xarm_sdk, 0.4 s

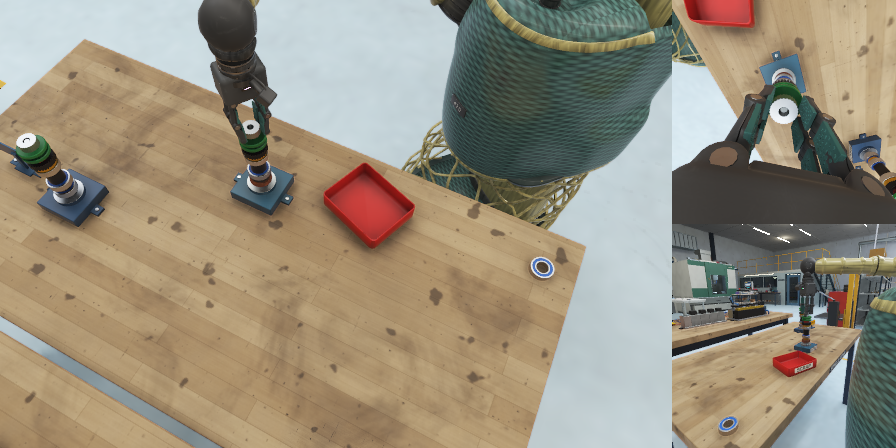R 700 1 230, 0 0 -100, 100 8 0, 34. Camera 805 639 966, -20 -44 -87, -92 40 1
arm.set_servo_cartesian([700.0, 0.5, 229.8, 180.0, 0.0, 94.8])
arm.set_gripper_position(256)

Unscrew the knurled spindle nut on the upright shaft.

arm.set_servo_cartesian([700.0, 0.1, 232.7, 180.0, -0.1, 145.3])
arm.set_gripper_position(184)
